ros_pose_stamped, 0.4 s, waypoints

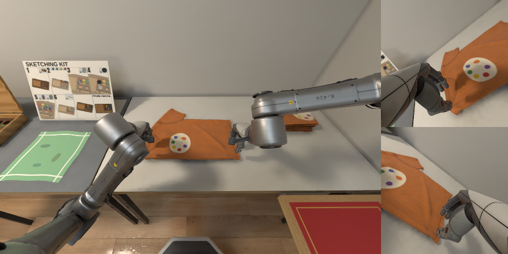R 496 -184 74, 1 0 -100, 100 0 1, 31, tips 15 27 135, 25 74 135, 6 74 135, -11 75 131. L 502 180 76, 1 0 -100, -100 1 -1, 32, tips 15 -27 134, 25 -75 135, 7 -75 135, -11 -75 132. Base. Head 0 46. Camera 135 0 560, 69 0 -72, 0 -100 0
right_pose: {position: {x: 0.4964, y: -0.1839, z: 0.0741}, orientation: {x: 0.706, y: 0.708, z: 0.006, w: 0.004}}
right_gripper: {position: 0.0312}
right_thumb: {thumb_x: 0.0146, thumb_y: 0.0267, thumb_z: 0.1345}
right_index: {index_x: 0.0247, index_y: 0.0745, index_z: 0.1354}
right_middle: {middle_x: 0.0065, middle_y: 0.0738, middle_z: 0.1353}
right_ring: {ring_x: -0.0113, ring_y: 0.0749, ring_z: 0.1311}
left_pose: {position: {x: 0.5020, y: 0.1802, z: 0.0758}, orientation: {x: -0.705, y: 0.709, z: -0.004, w: 0.005}}
left_gripper: {position: 0.0315}
left_thumb: {thumb_x: 0.0147, thumb_y: -0.0269, thumb_z: 0.1343}
left_index: {index_x: 0.0252, index_y: -0.0746, index_z: 0.1353}
left_middle: {middle_x: 0.0067, middle_y: -0.0746, middle_z: 0.1351}
left_ring: {ring_x: -0.0111, ring_y: -0.0749, ring_z: 0.1318}
base: {forward: 0.0000, left: 0.0000, turn_left: 0.000}
head: {pan: 0.001, tilt: 0.805}

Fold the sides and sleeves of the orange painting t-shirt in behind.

right_pose: {position: {x: 0.6243, y: -0.1787, z: 0.0597}, orientation: {x: 0.706, y: 0.708, z: 0.007, w: 0.003}}
right_thumb: {thumb_x: 0.0148, thumb_y: 0.0273, thumb_z: 0.1343}
right_index: {index_x: 0.0251, index_y: 0.0743, index_z: 0.1359}
right_middle: {middle_x: 0.0064, middle_y: 0.0736, middle_z: 0.1351}
right_ring: {ring_x: -0.0113, ring_y: 0.0751, ring_z: 0.1311}
left_pose: {position: {x: 0.6346, y: 0.1774, z: 0.0586}, orientation: {x: -0.705, y: 0.709, z: 0.000, w: 0.004}}
left_thumb: {thumb_x: 0.0147, thumb_y: -0.0263, thumb_z: 0.1342}
left_index: {index_x: 0.0255, index_y: -0.0755, index_z: 0.1353}
base: {forward: 0.0000, left: 0.0001, turn_left: 0.000}
